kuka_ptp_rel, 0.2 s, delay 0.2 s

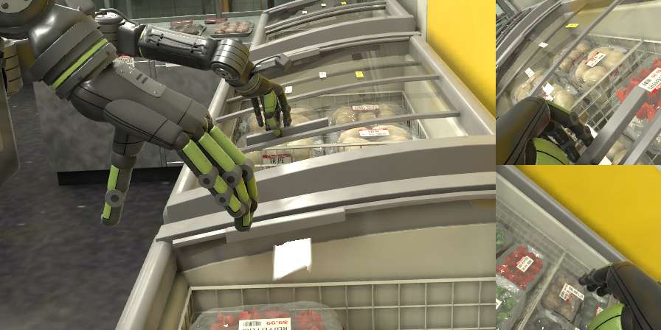R joints 96 75 -61 99 -98 90 -157, 468 -413 512, 0 0 -100, 100 0 0, 96, tips 15 -12 123, 21 106 124, 4 106 125, -13 107 122, -28 104 102. L joints 91 70 -100 93 45 -79 105, 520 519 298, 18 6 -98, -32 -94 -11, 11, tips 20 -28 124, 29 -56 125, 4 -51 123, -12 -52 122, -28 -55 109. Torso joints 352. Camera 587 -985 758, -9 94 -34, 100 7 -7

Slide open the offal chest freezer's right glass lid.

R: PTP_REL {A1 -0.01, A2 -0.12, A3 -0.01, A4 -0.10, A5 -0.03, A6 -0.02, A7 -0.03}
L: PTP_REL {A1 -0.94, A2 0.68, A3 1.09, A4 -6.89, A5 1.68, A6 5.11, A7 -5.84}
L: GRIP(0.0)
L: SET_thumb({thumb_x -0.7, thumb_y -1.4, thumb_z -1.4})
